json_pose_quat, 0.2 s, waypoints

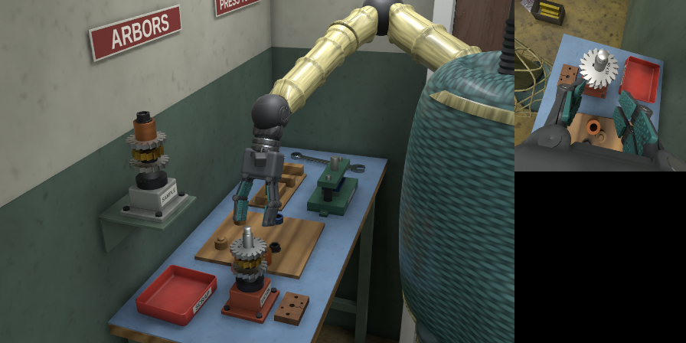R 474 196 188, -18 42 -89, 93 38 -1, 58. Camera -290 872 774, 67 -61 -42, -68 -73 -3
{"arm": {"position": [0.474, 0.196, 0.188], "rotation": [0.196, -0.542, -0.807, -0.128], "gripper": 0.058}}

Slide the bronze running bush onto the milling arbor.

{"arm": {"position": [0.479, 0.183, 0.185], "rotation": [0.185, -0.607, -0.759, -0.144]}}
